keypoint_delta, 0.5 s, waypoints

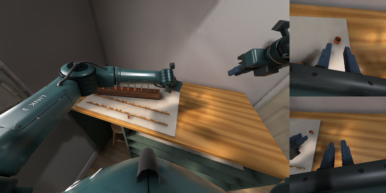R 360 187 351, 2 76 64, 100 0 -2, 15. L 172 354 474, 40 69 61, 84 0 -55, 28. Base. Head 1 42. Camera 419, 0 67 74, 100 0 0

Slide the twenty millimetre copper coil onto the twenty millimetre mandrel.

R500500500 L506512510507497496497498503 B500500500
